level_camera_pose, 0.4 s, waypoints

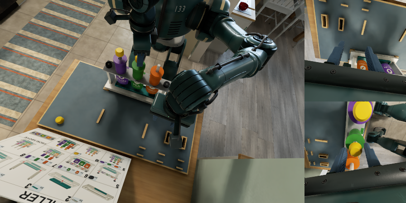R 11 393 336, 1 100 0, -8 0 100, 41. L 101 425 119, 0 100 0, -94 0 34, 50. Base. Camera 1416, 13 91 39, 99 -14 0
R503598334501600500492500600041 L525606280500600500406500534050 B500500500

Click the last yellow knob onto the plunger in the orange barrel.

R497589331501600500491500600048
